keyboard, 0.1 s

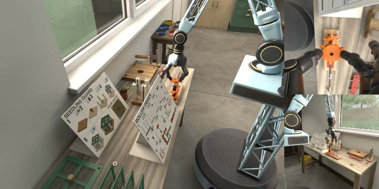R 202 687 1048, -3 100 -7, -94 0 34, 41, tips 0 -33 176, 30 94 176, 0 31 178, -30 95 176. Camera 877, -2 61 79, 100 3 0

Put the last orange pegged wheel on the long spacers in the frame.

> f5 x15
